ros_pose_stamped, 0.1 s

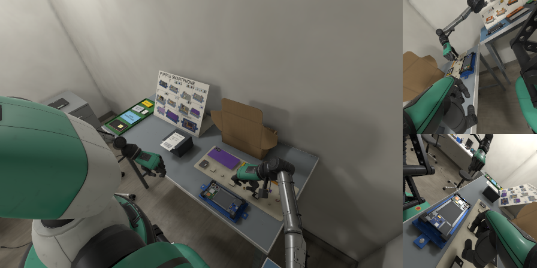R 478 -76 50, -2 7 -100, -21 98 7, 8, tips 17 30 107, 18 64 108, 7 43 74, -9 40 65, -21 39 59. L 273 233 72, 6 -12 -99, -48 87 -14, 8, tips 17 -31 106, 18 -63 107, 6 -44 74, -10 -40 66, -21 -39 60. Base. Camera 124 -321 760, 45 58 -67, 70 -70 -14
right_pose: {position: {x: 0.4780, y: -0.0763, z: 0.0503}, orientation: {x: 0.105, y: -0.994, z: -0.034, w: 0.008}}
right_gripper: {position: 0.0085}
right_thumb: {thumb_x: 0.0175, thumb_y: 0.0300, thumb_z: 0.1066}
right_index: {index_x: 0.0179, index_y: 0.0637, index_z: 0.1077}
right_middle: {middle_x: 0.0066, middle_y: 0.0432, middle_z: 0.0739}
right_ring: {ring_x: -0.0094, ring_y: 0.0400, ring_z: 0.0649}
right_little: {little_x: -0.0215, little_y: 0.0391, little_z: 0.0595}
left_pose: {position: {x: 0.2725, y: 0.2334, z: 0.0718}, orientation: {x: -0.248, y: 0.966, z: -0.066, w: 0.017}}
left_gripper: {position: 0.0080}
left_thumb: {thumb_x: 0.0172, thumb_y: -0.0307, thumb_z: 0.1060}
left_index: {index_x: 0.0179, index_y: -0.0634, index_z: 0.1074}
left_middle: {middle_x: 0.0064, middle_y: -0.0440, middle_z: 0.0742}
left_ring: {ring_x: -0.0098, ring_y: -0.0399, ring_z: 0.0664}
left_little: {little_x: -0.0213, little_y: -0.0388, little_z: 0.0596}
base: {forward: 0.0000, left: 0.0000, turn_left: 0.000}

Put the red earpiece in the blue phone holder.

right_pose: {position: {x: 0.5018, y: -0.1227, z: 0.0502}, orientation: {x: 0.134, y: -0.991, z: -0.025, w: 0.006}}
right_thumb: {thumb_x: 0.0174, thumb_y: 0.0306, thumb_z: 0.1069}
right_index: {index_x: 0.0178, index_y: 0.0634, index_z: 0.1076}
right_middle: {middle_x: 0.0066, middle_y: 0.0433, middle_z: 0.0741}
right_little: {little_x: -0.0210, little_y: 0.0388, little_z: 0.0592}
left_pose: {position: {x: 0.2723, y: 0.2333, z: 0.0718}, orientation: {x: -0.248, y: 0.966, z: -0.066, w: 0.017}}
left_gripper: {position: 0.0082}
left_thumb: {thumb_x: 0.0172, thumb_y: -0.0303, thumb_z: 0.1065}
left_index: {index_x: 0.0174, index_y: -0.0635, index_z: 0.1075}
left_middle: {middle_x: 0.0064, middle_y: -0.0440, middle_z: 0.0743}
left_ring: {ring_x: -0.0099, ring_y: -0.0399, ring_z: 0.0665}
left_little: {little_x: -0.0207, little_y: -0.0387, little_z: 0.0591}
